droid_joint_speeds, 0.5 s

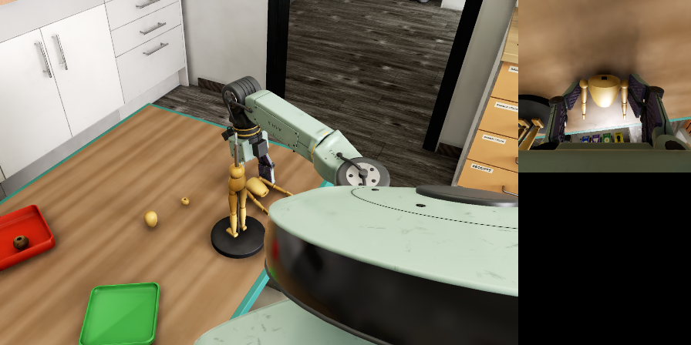R joints 38 105 -91 63 -77 106 -3, 820 -83 20, -15 -8 -98, 48 -88 0, 76. Torso joints 599. Base. Camera 2 191 741, 74 -26 -62, -32 -95 1

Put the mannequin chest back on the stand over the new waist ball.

[0.07, 0.14, 0.15, 0.06, 0.07, -0.02, 0.05, 0.43, 0.000, 0.000, 0.000, 0.000]
